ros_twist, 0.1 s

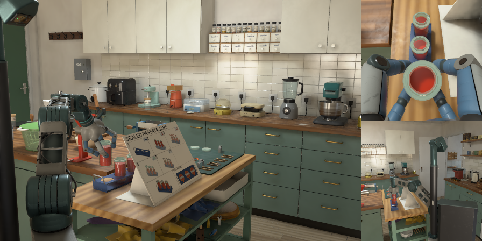R 293 708 181, 46 33 -82, -5 -92 -40, 55, tips 0 -36 156, 38 0 156, 0 38 157, -37 0 157. Base. Camera 25 -865 578, 36 92 -17, 93 -37 1

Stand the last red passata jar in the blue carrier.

twist: {linear: {x: 0.018, y: 0.028, z: -0.116}, angular: {x: 0.02, y: 0.01, z: -0.04}}
gripper: {position: 0.040}
thumb: {thumb_x: 0.000, thumb_y: 0.000, thumb_z: 0.000}
index: {index_x: 0.000, index_y: 0.000, index_z: 0.000}
middle: {middle_x: 0.000, middle_y: -0.010, middle_z: 0.000}
ring: {ring_x: 0.000, ring_y: 0.000, ring_z: 0.000}
cmd_vel: {linear: {x: 0.000, y: 0.000}, angular: {z: 0.00}}
